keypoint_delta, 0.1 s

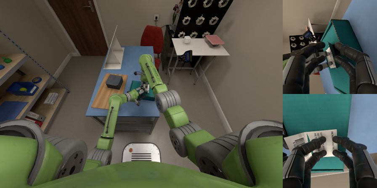R 32 645 511, 0 100 1, 18 -1 98, 13, tips 18 -15 147, 18 14 146, -18 14 146, -18 -16 146. L 20 624 412, 71 47 53, -37 89 -28, 20, tips 18 18 147, 18 -18 146, -18 -18 147, -18 18 147. Base. Head 0 57. Camera 1570, 0 84 54, 100 0 0

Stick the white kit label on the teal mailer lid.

R500511499499500494500501503t500501500i500503502m500503502r500501500 L498499491501497500498505498t500501500i500500500m500500500r500500500 B500500500
